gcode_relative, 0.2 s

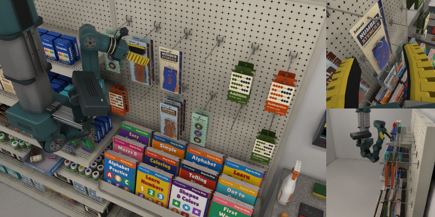R 295 326 1604, 67 58 -47, 66 -75 0, 64. Base. Camera 830 -594 2253, -34 67 -66, 90 44 -1

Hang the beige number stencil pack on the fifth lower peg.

G91 G1 X7.9 Y15.3 Z-3.9 A-1.3 B1.6 C0.0 S63.6
